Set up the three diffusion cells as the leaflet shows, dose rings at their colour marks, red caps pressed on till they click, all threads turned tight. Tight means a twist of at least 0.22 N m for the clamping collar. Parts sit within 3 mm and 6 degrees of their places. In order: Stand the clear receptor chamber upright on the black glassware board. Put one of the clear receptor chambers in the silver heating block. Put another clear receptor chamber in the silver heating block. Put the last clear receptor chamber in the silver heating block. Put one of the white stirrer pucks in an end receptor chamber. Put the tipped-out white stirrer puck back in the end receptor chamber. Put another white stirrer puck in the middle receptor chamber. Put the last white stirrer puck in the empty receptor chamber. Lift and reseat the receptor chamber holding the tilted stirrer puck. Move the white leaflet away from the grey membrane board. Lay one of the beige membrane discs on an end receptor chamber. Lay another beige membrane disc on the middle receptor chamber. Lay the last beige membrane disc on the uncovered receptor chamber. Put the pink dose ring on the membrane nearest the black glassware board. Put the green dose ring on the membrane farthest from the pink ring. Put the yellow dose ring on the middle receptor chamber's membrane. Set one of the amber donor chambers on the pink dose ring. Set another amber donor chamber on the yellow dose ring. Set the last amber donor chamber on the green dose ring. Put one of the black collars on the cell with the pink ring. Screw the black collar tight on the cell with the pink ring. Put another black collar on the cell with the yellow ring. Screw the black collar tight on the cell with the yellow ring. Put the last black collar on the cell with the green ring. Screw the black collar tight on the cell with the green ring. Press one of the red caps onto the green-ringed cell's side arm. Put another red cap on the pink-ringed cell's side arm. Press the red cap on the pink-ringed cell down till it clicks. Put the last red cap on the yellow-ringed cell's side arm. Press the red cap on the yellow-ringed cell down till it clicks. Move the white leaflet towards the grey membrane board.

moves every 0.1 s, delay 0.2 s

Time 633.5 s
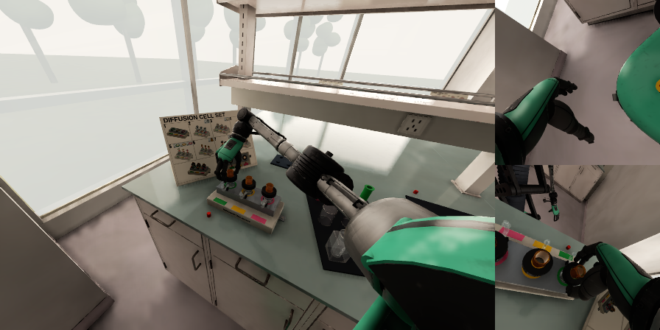C533 R493592378501600500433501426053t515513624i523580625m506580625r490540566l478539560e544550326 L424728205493598481546486412096t515512623i521394624m504394625r487393622l472396602e461602165 E468528

R500500499499537500500t500499500i500495500m501500500e550520494
R500500499499547500500t501505500i500498500m500498500
R499500499499549501500t502517498i499494499m500493498r500500498l501500498
R499499500500549501500t503527495i499489498m499488497r500500497
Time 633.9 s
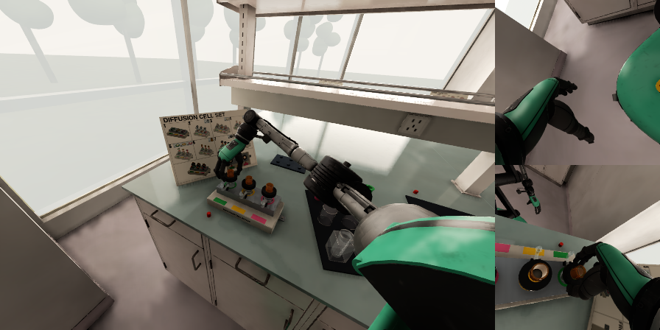C533 R493592377501600500408501461048t514514624i524576626m506578625r490540566l478539560e561556324 L424727204493598481546486412096t515512623i521394624m504394625r487393622l472396602e461601165 E468528

R498499500500549501500t503529493i499487497m500487496r500500497l501500497
R498500500500548501500t503530492i498484497m500485496r500500497
R498500500500546501500r500500497l500500498
R498499500500537501500r500500497l500500498
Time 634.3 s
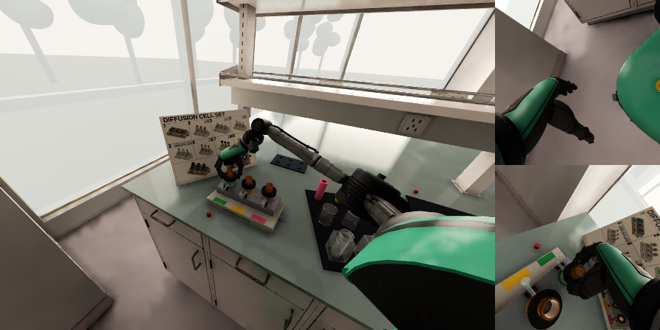C533 R492592378501600500404501530044t515517624i524576625m506576625r490540563l479540557e577559319 L424727204493598481546486412096t515512623i521394624m504394625r487393622l472396602e461601165 E468528

R498499501500527501500r500500497l500500498
R499500501500521500500
R499500501500520500500i498486497r500501497l500501498
R499499501500520500500
